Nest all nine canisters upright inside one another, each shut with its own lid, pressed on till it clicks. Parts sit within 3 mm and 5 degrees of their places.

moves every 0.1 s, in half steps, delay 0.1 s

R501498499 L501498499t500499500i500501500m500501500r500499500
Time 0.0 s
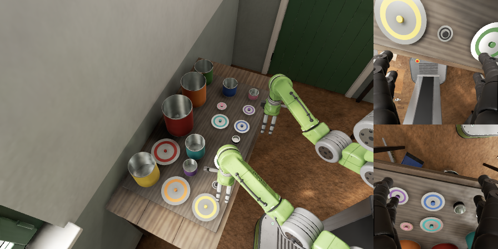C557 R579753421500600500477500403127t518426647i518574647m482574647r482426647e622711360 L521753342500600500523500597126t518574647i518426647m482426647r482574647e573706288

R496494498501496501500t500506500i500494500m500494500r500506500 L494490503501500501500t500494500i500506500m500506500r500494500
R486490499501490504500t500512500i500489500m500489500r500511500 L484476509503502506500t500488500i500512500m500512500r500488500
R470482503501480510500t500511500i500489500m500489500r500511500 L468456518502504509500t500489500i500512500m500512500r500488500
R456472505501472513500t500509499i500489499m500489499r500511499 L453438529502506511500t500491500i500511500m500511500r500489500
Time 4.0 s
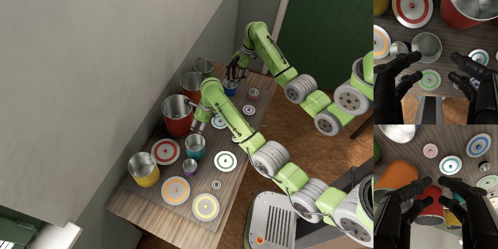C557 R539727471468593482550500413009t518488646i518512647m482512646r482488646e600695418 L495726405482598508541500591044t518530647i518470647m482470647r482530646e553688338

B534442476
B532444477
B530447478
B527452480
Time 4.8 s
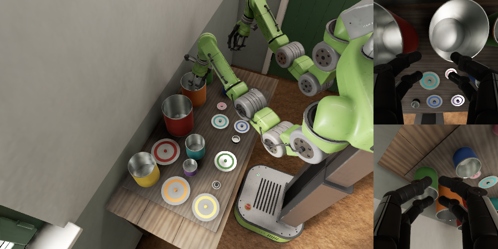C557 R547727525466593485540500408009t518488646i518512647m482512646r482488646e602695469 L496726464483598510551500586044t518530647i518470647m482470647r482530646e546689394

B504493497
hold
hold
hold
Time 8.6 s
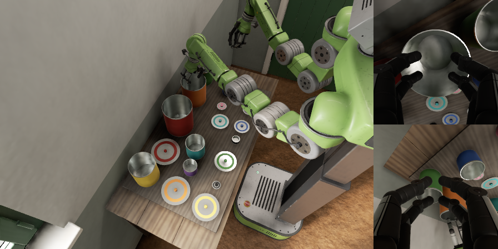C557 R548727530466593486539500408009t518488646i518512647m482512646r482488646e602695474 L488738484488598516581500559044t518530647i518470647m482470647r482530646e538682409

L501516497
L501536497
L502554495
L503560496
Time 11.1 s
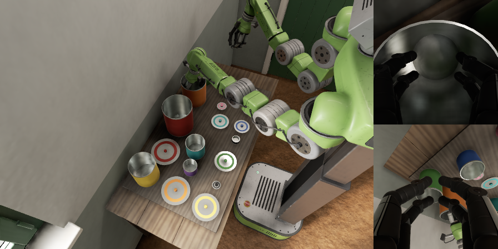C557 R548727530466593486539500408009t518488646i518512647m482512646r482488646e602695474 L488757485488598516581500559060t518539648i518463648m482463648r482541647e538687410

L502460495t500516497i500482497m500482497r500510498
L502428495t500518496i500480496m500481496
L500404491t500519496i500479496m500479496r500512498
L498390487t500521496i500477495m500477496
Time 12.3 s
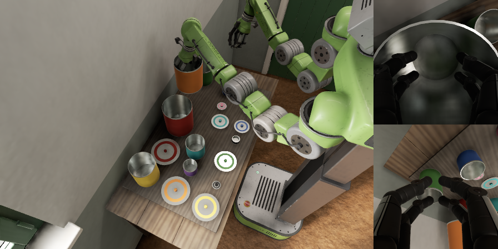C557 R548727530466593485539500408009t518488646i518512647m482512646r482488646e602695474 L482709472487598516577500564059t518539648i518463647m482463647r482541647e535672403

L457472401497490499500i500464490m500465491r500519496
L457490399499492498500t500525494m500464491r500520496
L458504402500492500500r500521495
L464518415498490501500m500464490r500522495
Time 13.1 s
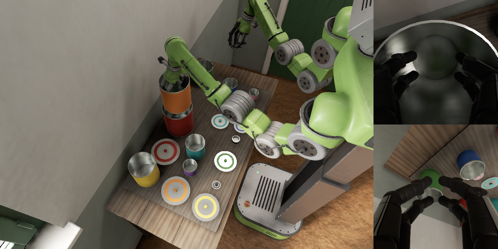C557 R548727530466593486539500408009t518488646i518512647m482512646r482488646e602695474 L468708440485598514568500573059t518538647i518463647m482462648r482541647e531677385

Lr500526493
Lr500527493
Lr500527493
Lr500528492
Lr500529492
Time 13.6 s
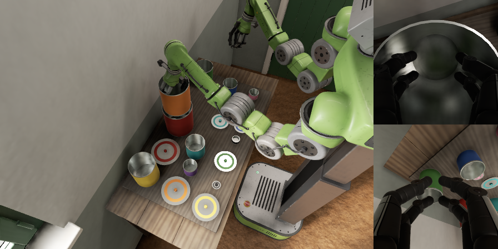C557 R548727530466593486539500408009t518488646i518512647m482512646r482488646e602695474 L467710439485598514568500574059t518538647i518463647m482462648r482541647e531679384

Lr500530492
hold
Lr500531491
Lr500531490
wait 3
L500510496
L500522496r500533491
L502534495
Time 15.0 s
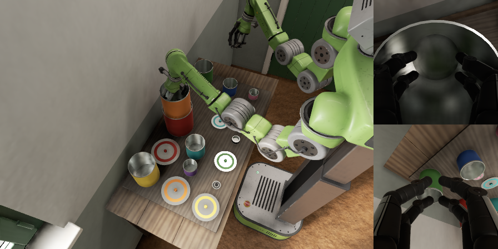C557 R548727530466593486539500408009t518488646i518512647m482512646r482488646e602695474 L467721439485598514568500574059t518538647i518463647m482462648r482542647e532686383

L500582496
L501582497
L503582496
L503578496500500500500
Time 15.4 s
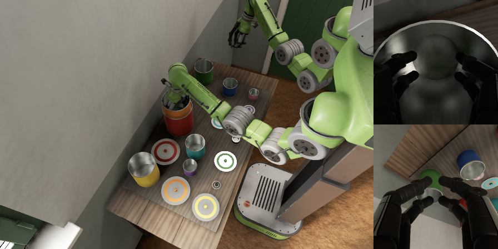C557 R548727530466593486539500408009t518488646i518512647m482512646r482488646e602695474 L467741439485598513568500574059t518538647i518463647m482463647r482541647e534696382

L503574496m500464490
L503558496
L503540496
L503522496i500463490
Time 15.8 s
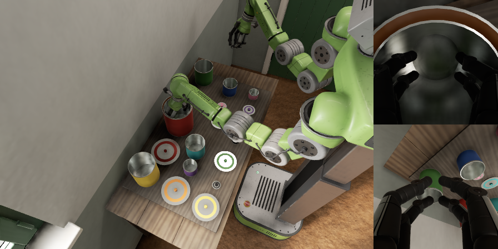C557 R548727530466593486539500408009t518488646i518512647m482512646r482488646e602695474 L467755439486598513568500574059t518538647i518463647m482463647r482541647e535703381

L503512496
hold
Li500464490m500463490
L501504497
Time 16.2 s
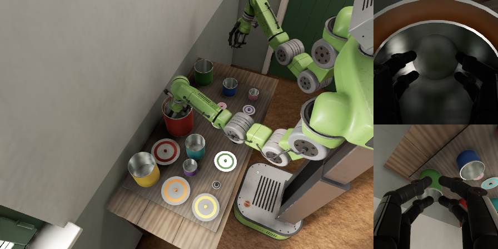C557 R548727530466593486539500408009t518488646i518512647m482512646r482488646e602695474 L467757438485598514568500574060t518538647i518462648m482463647r482541647e536705381

hold
hold
Lm500464490
Li500465490
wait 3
Lm500465490
hold
Li500465490
L501500497r500533491
L499494498
L499492498
L499496498m500465490r500531490
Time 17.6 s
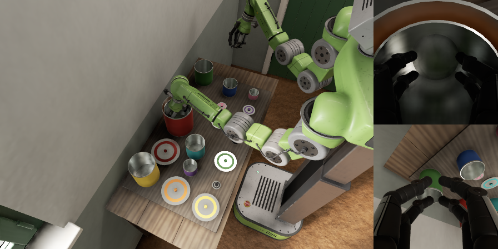C557 R548727530466593486539500408009t518488646i518512647m482512646r482488646e602695474 L467757439485598513568500574059t518538647i518463647m482462648r482542648e535705381

L501500497
L503504496
L503506496m500465490r500531490
hold
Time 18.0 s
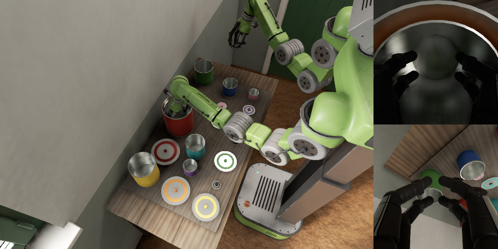C557 R548727530466593486539500408009t518488646i518512647m482512646r482488646e602695474 L467757439485598514568500574059t518538647i518463647m482462648r482541647e535704381

Li500464490
hold
hold
L501504497t500503498i500493498m500493498r500508498
L501502497t500492499i500507499m500507499r500494499
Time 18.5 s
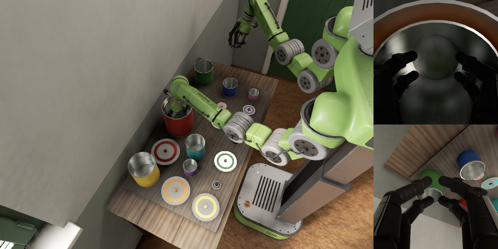C557 R548727530466593486539500408009t518488646i518512647m482512646r482488646e602695474 L467757439485598514568500574058t518538647i518463647m482463647r482540647e535704381

Lt500488500i500512500m500512500r500489500
L501500497t500488500i500512500m500512500r500488500
Lt500488500i500512500m500512500r500488500
L503492496t500487500i500513500m500513500r500488500
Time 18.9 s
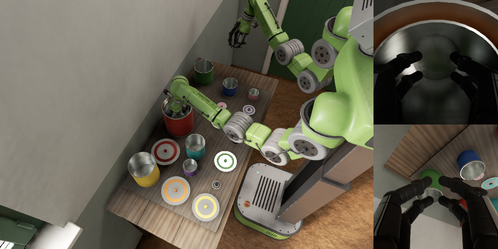C557 R548727530466593486539500408009t518488646i518512647m482512646r482488646e602695474 L467757439485598513568500574037t518527647i518473647m482473647r482531647e535704381

L503482496t500489500i500512500m500512500r500488500
L503468496t500495500i500505500m500506500r500488500
L501448497i500502499m500502499r500496499
L501430497t500489496i500515494m500515494r500487495
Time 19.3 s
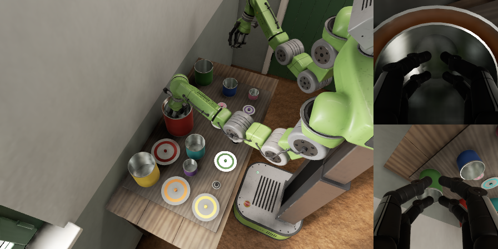C557 R548727530466593486539500408009t518488646i518512647m482512646r482488646e602695474 L467754439485598513568500574011t518514647i518486647m482486647r482518647e535703381

L501416497t500498500i500502500m500502500r500498500
L500410496t500496498i500505498m500506498r500494498
L498418492t500504502i500495503m500495503r500502503
L494430483
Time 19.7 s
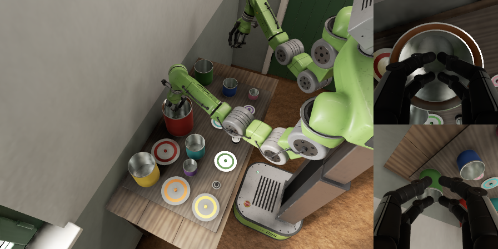C557 R548727530466593486539500408009t518488646i518512647m482512646r482488646e602695474 L467740439485598514568500574001t518509645i518492645m482492645r482511645e534696382

L485448463499496498500
L474456441500494500500
L464470420500494500500i500499500m500499500
L456484406500494500500
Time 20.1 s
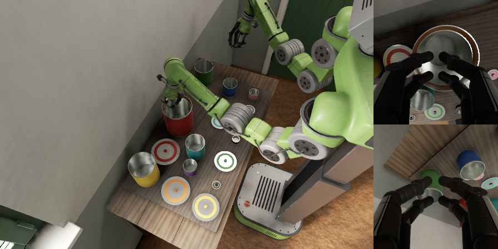C557 R548727530466593486539500408009t518488646i518512647m482512646r482488646e602695474 L463726432485598513566500575007t518512647i518489647m482489647r482512647e531690380

L452496399499494498500
L452502399500494500500
L453506401500494500500
L453508401498494501500
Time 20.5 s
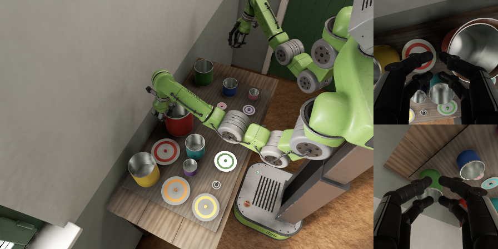C557 R548727530466593486539500408009t518488646i518512647m482512646r482488646e602695474 L454724413485598513563499578008t518512647i518488647m482488647r482512647e528689371

L453510401498494501500
L451514401500494500500
L452518403500492500500
L450522404498492501500
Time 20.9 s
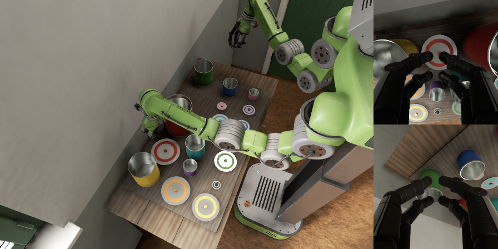C557 R548727530466593486539500408009t518488646i518512647m482512646r482488646e602695474 L443727393485598512560500580008t518512647i518488647m482488647r482512647e523689362

L450532409498492501500
L451540415501492502500
L458544429501492502500
L467546445501494502500
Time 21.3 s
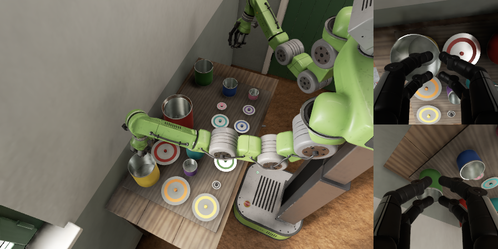C557 R548727530466593486539500408009t518488646i518512647m482512646r482488646e602695474 L432733374484598511555500584008t518512647i518488647m482488647r482512647e517690354

L482540467499496503500
L492532484
L500516496
hold
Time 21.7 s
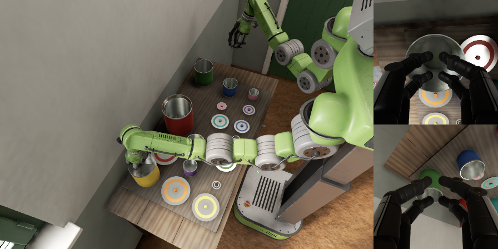C557 R548727530466593486539500408009t518488646i518512647m482512646r482488646e602695474 L427742366483598510552500585008t518512647i518488647m482488647r482512647e514692351

hold
hold
hold
hold
L502500499
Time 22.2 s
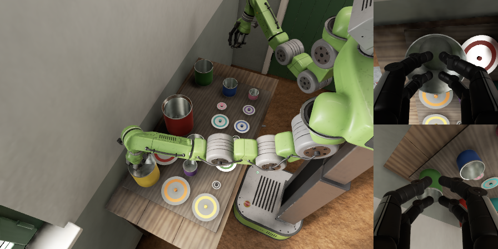C557 R548727530466593486539500408009t518488646i518512647m482512646r482488646e602695474 L427743366483598510552500585008t518512647i518488647m482488647r482512647e514692351

L503500501
hold
L503498501
hold
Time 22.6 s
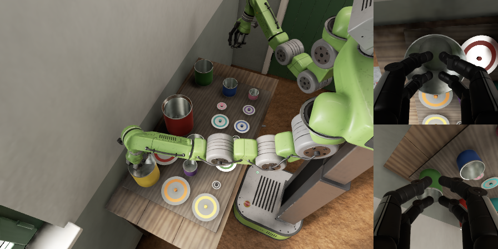C557 R548727530466593486539500408009t518488646i518512647m482512646r482488646e602695474 L427743366483598510552500585008t518512647i518488647m482488647r482512647e514693351

hold
L501518497
L501538497
L503556496
L503560496500498500500
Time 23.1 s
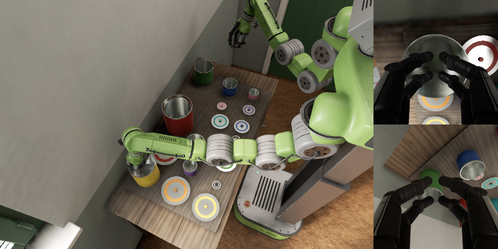C557 R548727530466593486539500408009t518488646i518512647m482512646r482488646e602695474 L427747366483598510552500585008t518512647i518488647m482488647r482512647e514694351

L504556498
L502546499500500500500
L502534499
L504526498
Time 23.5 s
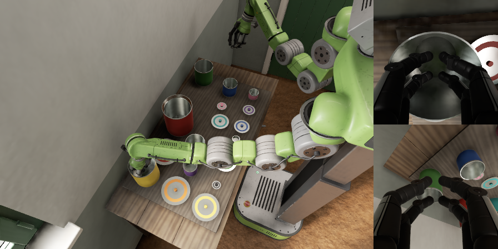C557 R548727530466593486539500408009t518488646i518512647m482512646r482488646e602695474 L427758366483598510552500586008t518512647i518488647m482488647r482512647e514698351

L504512498
L504504498
L502498499
hold
Lt500502500i500498500m500498500r500502500
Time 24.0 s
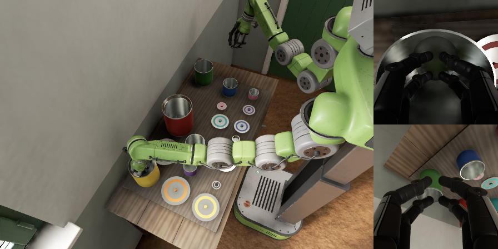C557 R548727530466593486539500408009t518488646i518512647m482512646r482488646e602695474 L427762366483598510552500586008t518512647i518488647m482488647r482512647e515700351

L502500499t500508500i500492500m500492500r500507500
Lt500513500i500487500m500487500r500513500
L502500499t500515500i500485500m500485500r500515500
L504500498t500511500
L504502498t500511500i500490500m500490500
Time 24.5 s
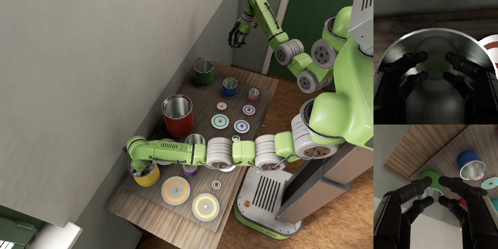C557 R548727530466593486539500408009t518488646i518512647m482512646r482488646e602695474 L427762366483598510552500586026t518521647i518479647m482479647r482523647e514700351

Lt500512500i500488500m500488500r500508500
Lt500514500i500486500m500486500r500510500
L501498497t500516500i500484500m500484500r500511500
L502482499t500517499i500482500m500482500r500512499
L504460503t500519499i500480500m500480500r500514499
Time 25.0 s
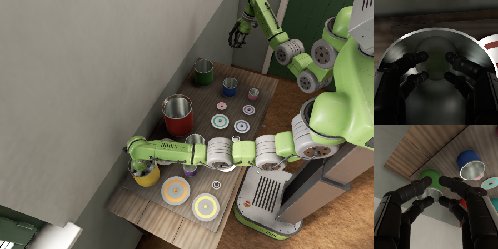C557 R548727530466593486539500408009t518488646i518512647m482512646r482488646e602695474 L427762366483598510552500586024t518521646i518481646m482480646r482523647e514700351

L513434518t500521500i500477500m500478500r500515500
L526418536t500524500i500475500m500476500r500517500
L535410556t500525500i500473499m500474499r500519500
L541410567t500526499i500471499m500472499r500520500
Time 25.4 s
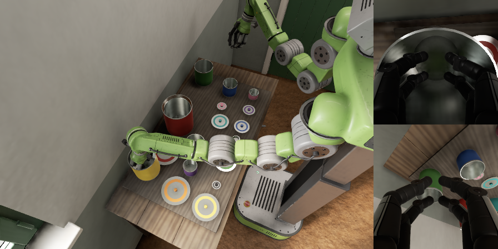C557 R548727530466593486539500408009t518488646i518512647m482512646r482488646e602695474 L430749371483598510552500586024t518521646i518480646m482480646r482522646e516698353

L541416573t500528498i500470498m500470498r500521499
L541418573i500467498m500468498r500523499
L544422574i500466498m500466498r500524499
L545424576i500463497m500464497r500526499
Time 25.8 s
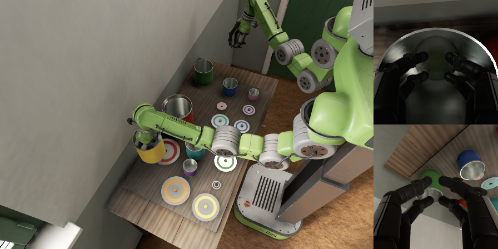C557 R548727530466593486539500408009t518488646i518512647m482512646r482488646e602695474 L438732386483598510552501586024t518520646i518481646m482481646r482522646e520693359

L546426578t500529499i500462496m500462496r500527498
L547426582m500462496r500528498
L550432582r500529498
Re497502504 L551436584t500529499r500531498e515454541
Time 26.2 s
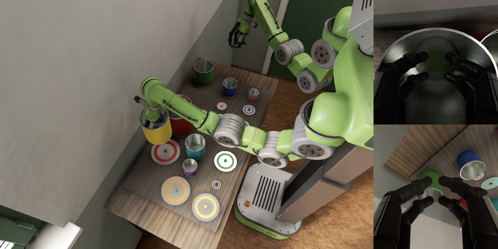C557 R548727530466593486539500408009t518488646i518512647m482512646r482488646e602695474 L447717403483598510552500586024t518521646i518481646m482481646r482522646e524686367

L550448587m500461497r500532497
L552462591i500461497r500533497
L553484592r500534496
L553498592r500535496
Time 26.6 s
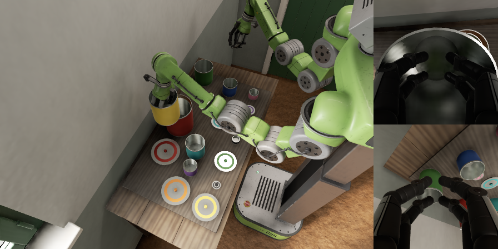C557 R548727530466593486539500408009t518488646i518512647m482512646r482488646e602696474 L456709419483598510552501586025t518522647i518481646m482480646r482523646e527679376

L544516579t500527498
L535526561i500461496
L523532535
L514528516t500527498
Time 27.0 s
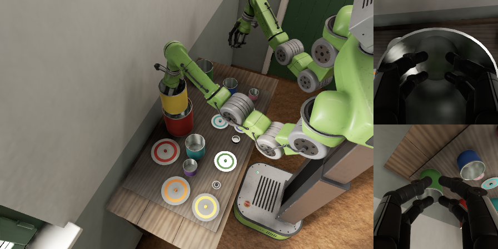C557 R548727530466593486539500408009t518488646i518512647m482512646r482488646e602696474 L466712437483598509552501586025t518522646i518480646m482480646r482523646e531680385

L505516502
hold
L500498496
hold
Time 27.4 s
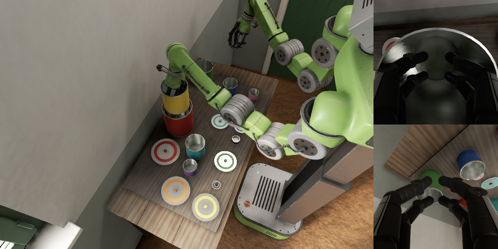C557 R548727530466593486539500408009t518488646i518512647m482512646r482488646e602696474 L467715439483598510552500586025t518521646i518480646m482480646r482523646e532683386

hold
hold
L502496495
Lm500463496
hold
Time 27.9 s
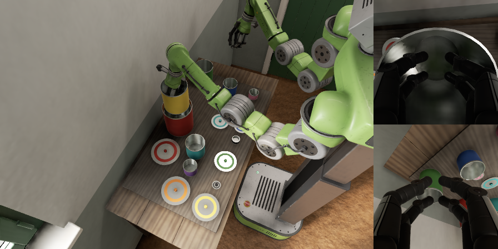C557 R548727530466593486539500408009t518488646i518512647m482512646r482488646e602696474 L467715439483598510552500586025t518521646i518480646m482480646r482523646e532683385

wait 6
Lm500462497
hold
L502504495m500461497
L503514492m500462496
L503528492
L502536495
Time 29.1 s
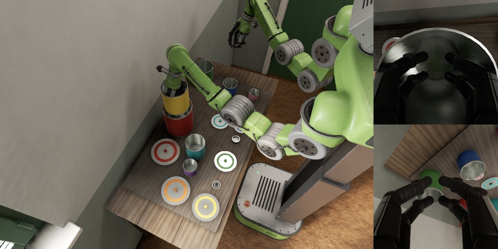C557 R548727530466593486539500408009t518488646i518512647m482512646r482488646e602696474 L467716438483598510552500585025t518521646i518480646m482480646r482523646e532684385

L500550496t500528499
L500566496
L503580496
L503582496
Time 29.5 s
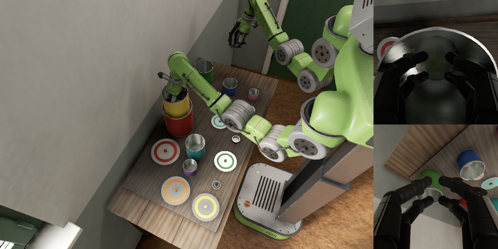C557 R548727530466593486539500408009t518488646i518512647m482512646r482488646e602696474 L467727438483598510552500585025t518522647i518480646m482481646r482523646e533691384

L503582496t500527498m500461497
L503582496
L501580497
L503578496
